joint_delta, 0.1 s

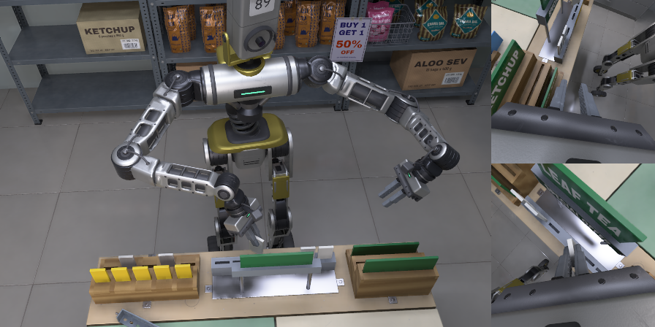R joints 81 37 -89 104 -108 63 22, 487 -58 169, 29 33 -90, 75 -67 0, 7. L joints 47 61 -30 80 -73 99 -76, 452 334 229, -1 -64 -77, -100 2 0, 24. Torso joints 478. Base. Camera 1230 -187 1322, -67 9 -74, 16 99 -2

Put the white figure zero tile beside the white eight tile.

R489472506461538470385493 B500500500
